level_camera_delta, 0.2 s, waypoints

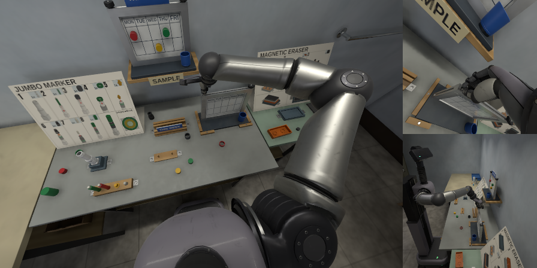R 10 403 451, 0 100 -2, -2 2 100, 0, tips 11 36 102, 19 45 104, 5 45 103, -8 36 47. Base. Head -12 59. Camera 1411, 0 86 52, 100 0 0

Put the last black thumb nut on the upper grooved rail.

R499498502502567499501t503509496i500496498m500498499r500500500 B500500500
